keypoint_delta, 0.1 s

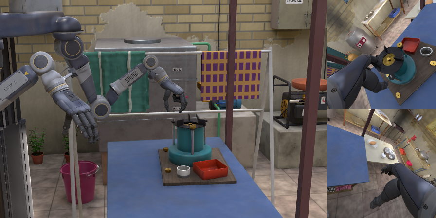R -254 403 1226, 0 100 0, 88 0 -48, 96, tips 15 -12 123, 21 106 124, 4 106 125, -13 107 122, -28 104 102. L 47 497 1866, 0 100 0, -98 0 19, 38, tips 15 -20 124, 24 -73 126, 6 -73 126, -10 -40 66, -22 -39 60. Base. Camera 735, 0 26 97, 100 1 0

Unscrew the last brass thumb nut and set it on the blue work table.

R500500500 L508499485499499510502500489t500500500i500500500m500500500r500500500l500500499 B500500500
